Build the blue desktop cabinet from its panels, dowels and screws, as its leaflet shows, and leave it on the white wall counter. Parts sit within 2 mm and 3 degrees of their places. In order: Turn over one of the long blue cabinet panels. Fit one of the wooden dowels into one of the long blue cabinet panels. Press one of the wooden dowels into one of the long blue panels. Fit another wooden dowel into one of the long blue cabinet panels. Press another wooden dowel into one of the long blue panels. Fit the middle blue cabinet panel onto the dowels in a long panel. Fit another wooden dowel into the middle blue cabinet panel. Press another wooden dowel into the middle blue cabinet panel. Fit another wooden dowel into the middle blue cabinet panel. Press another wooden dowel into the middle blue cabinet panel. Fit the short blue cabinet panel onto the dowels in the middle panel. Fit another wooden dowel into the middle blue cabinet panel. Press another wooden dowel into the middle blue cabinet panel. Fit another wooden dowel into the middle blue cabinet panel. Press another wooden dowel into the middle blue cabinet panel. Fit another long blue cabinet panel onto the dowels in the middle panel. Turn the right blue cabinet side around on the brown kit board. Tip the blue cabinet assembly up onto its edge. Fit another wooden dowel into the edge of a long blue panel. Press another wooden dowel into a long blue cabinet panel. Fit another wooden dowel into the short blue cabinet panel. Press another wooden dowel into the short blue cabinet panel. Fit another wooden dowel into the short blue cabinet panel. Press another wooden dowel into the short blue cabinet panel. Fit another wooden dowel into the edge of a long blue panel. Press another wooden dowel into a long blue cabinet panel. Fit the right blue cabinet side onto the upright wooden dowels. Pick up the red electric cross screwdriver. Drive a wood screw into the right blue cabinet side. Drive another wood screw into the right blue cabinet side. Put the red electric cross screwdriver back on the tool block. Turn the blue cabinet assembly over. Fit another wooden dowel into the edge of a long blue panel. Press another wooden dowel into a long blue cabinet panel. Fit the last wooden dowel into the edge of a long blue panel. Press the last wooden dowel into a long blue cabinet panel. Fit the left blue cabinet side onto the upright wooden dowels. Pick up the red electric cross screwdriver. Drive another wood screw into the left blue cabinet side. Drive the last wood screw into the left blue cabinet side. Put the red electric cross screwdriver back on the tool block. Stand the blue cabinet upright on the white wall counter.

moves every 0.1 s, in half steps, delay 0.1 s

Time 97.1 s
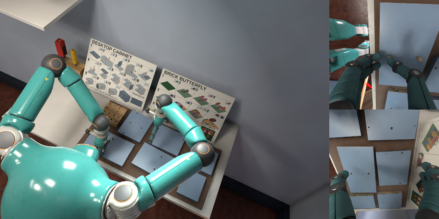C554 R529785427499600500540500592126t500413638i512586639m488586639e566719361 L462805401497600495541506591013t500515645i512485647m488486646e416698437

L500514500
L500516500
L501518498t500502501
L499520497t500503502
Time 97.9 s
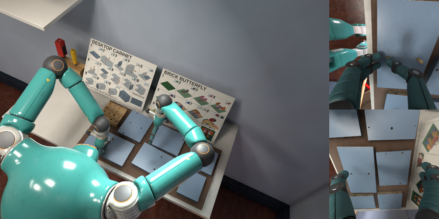C554 R529786427499600500540500592126t500413638i512586639m488586639e566719361 L462807402498600496541505591010t500512643i512485647m488486646e417701438

hold
Lt500508504
R509500499 L497506497t500515504i500494500m500494500
R532504491 L498478499497500501500t500527503i500486500m500485500
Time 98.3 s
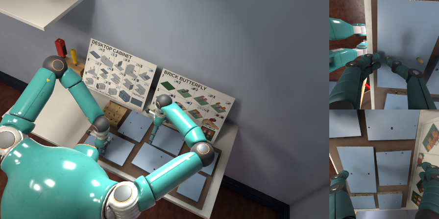C554 R529786426499600500540500592126t500413638i512586639m488586639e566719361 L462807402498600496541505591013t500514645i512484647m488485646e417700438

R560510481 L495446511t500538501i500478500m500478500e472458496
R587514470 L479418527502500501500t500530498i500474500m500474500
R604520463 L463412539502500501500t500521498i500472499m500472500
R612520462501498498500 L454414548503500499500t500513499i500476499m500477500
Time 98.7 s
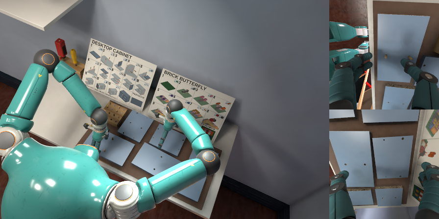C554 R544788422499600500540500592126t500413638i512586639m488586639e571720354 L459794406498600496540504591072t500550646i512461647m488461647e410693437

R612524462 L450422554503500499500t500507500i500485499
R612522462e517498453 L449424555503498499500
R612522462 L452426552
R612522462499500497500 L460438542502500501500
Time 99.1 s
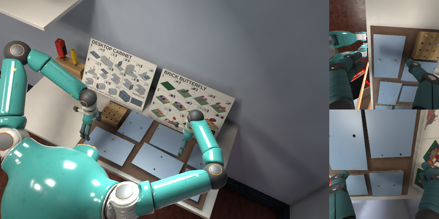C554 R569793414499600500539500592126t500413638i512586639m488586639e576720341 L449777417500600498540502592099t500559646i512443646m488443647e387684435

R608524462 L469454532504500501500
R598526468 L480466525
R577532474 L486478517
R545540485 L493490508500500500500m500499500e490492493
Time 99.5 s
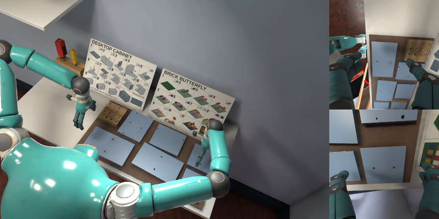C554 R591798406500600500539500592126t500413638i512586639m488586639e578722335 L443767424500600500540500592100t500559646i512443646m488443647e374681431

R519540493
R504530499
R500518500
R500508500
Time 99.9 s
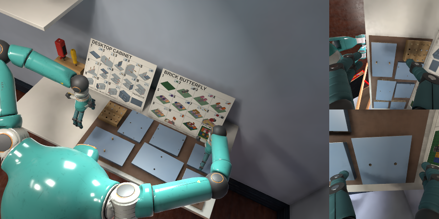C554 R595806405500600500539500592126t500413638i512586639m488586639e578726335 L442766424500600500540500592100t500559646i512443646m488442647e373680430

R500504500
hold
hold
R496514499
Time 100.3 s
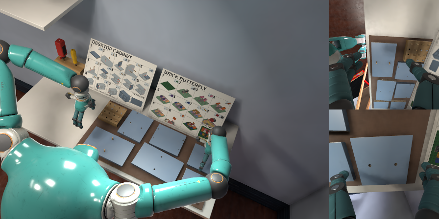C554 R595806405500600500539500592126t500413638i512586639m488586639e578726335 L442766424500600500540500592100t500559646i512443646m488442647e373680430

R492528498
R492536498
R498536499
R501530498
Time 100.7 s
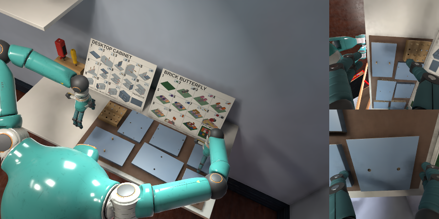C554 R594812404500600500539500592126t500413638i512586639m488586639e578729335 L442767424500600500540500592100t500559646i512443646m488442647e373680430

R501520498
R499518496t500508506i500491506m500493505
R499516496502500501500t500511508i500488508m500489507
Rt500513509i500487507m500489507
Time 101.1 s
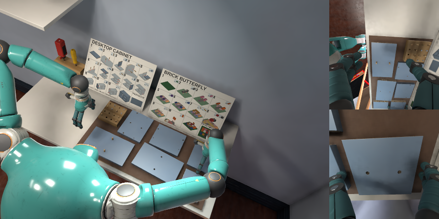C554 R594814405499600498539502592126t500410636i512583642m488583641e577731337 L442767425500600500540500592100t500559646i512443646m488442647e373680430

Rt500518508i500486503m500488504
Rt500520507i500498501m500488502
Rt500519507m500493501
Rt500515507m500500501
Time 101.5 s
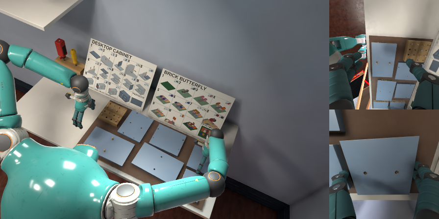C554 R593814404498600497539504592126t500413638i512573646m488569646e577731338 L442767424500600500540500592100t500559646i512443646m488442647e373680430

Rt500513507m500502500
Rt500515507
Rt500519507
Rt500515507i500495501m500497500
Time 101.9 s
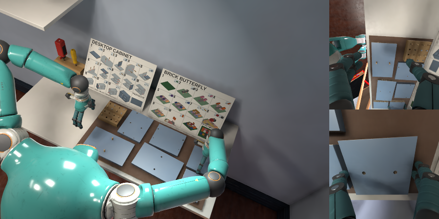C554 R594814404498600497539504592126t500413639i512575646m488570647e577731338 L442767424500600500540500592100t500559646i512443646m488442647e373680430

Rt500522510i500487504m500489503
Rt500534513i500477505m500479504
Rt500543513i500473504m500473503
Rt500543512
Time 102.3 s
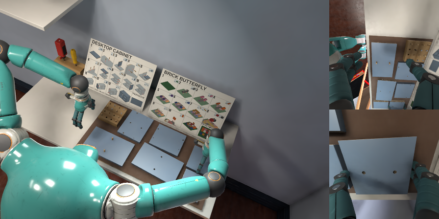C554 R593814404498600497539503592126t500415640i512564649m488564648e577731338 L442767424500600500540500592100t500559646i512443646m488442647e373680430

Rt500541512m500478502
Rt500536511i500485502m500483502
Rt500531511i500489502m500487502
Rt500526510i500494502m500491502
R502516501t500512506i500497501m500495501
R502510501t500501500i500499500m500499500
